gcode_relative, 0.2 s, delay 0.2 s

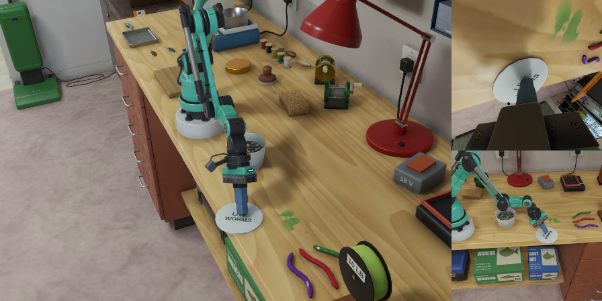R 163 -384 900, 10 -49 -87, 74 -55 39, 0. Camera 303 -1251 1632, -16 82 -55, 99 14 -7

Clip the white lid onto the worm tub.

G91 G1 X6.0 Y-13.5 Z0.1
